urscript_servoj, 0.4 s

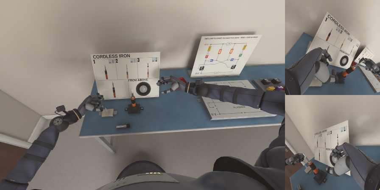R joints 62 65 -96 95 20 27 109, 525 -174 160, -6 90 -42, 96 17 23, 42, tips 15 19 124, 21 74 125, 4 76 125, -13 77 122, -27 79 110. L joints -2 41 -16 105 107 -28 9, 491 149 129, 7 -97 -25, -100 -6 -1, 18, tips 17 -23 107, 17 -68 108, 6 -44 74, -10 -40 66, -22 -39 60. Torso joints 757. Base. Head -8 53. Camera 124 -10 641, 60 -9 -80, -14 -99 0
servoj([1.0842, 1.1265, -1.6674, 1.6641, 0.3510, 0.4644, 1.9094]) # right
rq_move(144) # right
set_thumb([0.015, 0.019, 0.124]) # right
set_index([0.021, 0.074, 0.125]) # right
set_middle([0.004, 0.076, 0.125]) # right
set_ring([-0.013, 0.077, 0.122]) # right
set_little([-0.027, 0.079, 0.110]) # right
servoj([-0.0319, 0.7149, -0.2858, 1.8244, 1.8597, -0.4913, 0.1638]) # left
rq_move(208) # left
set_thumb([0.017, -0.023, 0.107]) # left
set_index([0.017, -0.068, 0.108]) # left
set_middle([0.006, -0.044, 0.074]) # left
set_ring([-0.010, -0.040, 0.066]) # left
set_little([-0.022, -0.039, 0.060]) # left
set_torso([0.757])
set_base([0.000, 0.000, 0.0000])
set_head([-0.1419, 0.9198])

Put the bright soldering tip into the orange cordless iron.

servoj([0.8202, 1.1087, -1.4365, 1.7912, 0.6752, 0.3941, 1.7469]) # right
rq_move(137) # right
set_thumb([0.015, 0.017, 0.124]) # right
set_index([0.021, 0.077, 0.125]) # right
set_little([-0.027, 0.080, 0.110]) # right
servoj([0.0199, 0.7355, -0.2548, 1.6774, 1.9199, -0.6839, 0.0123]) # left
rq_move(220) # left
set_thumb([0.017, -0.026, 0.106]) # left
set_index([0.017, -0.067, 0.107]) # left
set_little([-0.021, -0.039, 0.059]) # left
set_base([0.000, 0.000, 0.0005])
set_head([-0.1406, 0.9180])
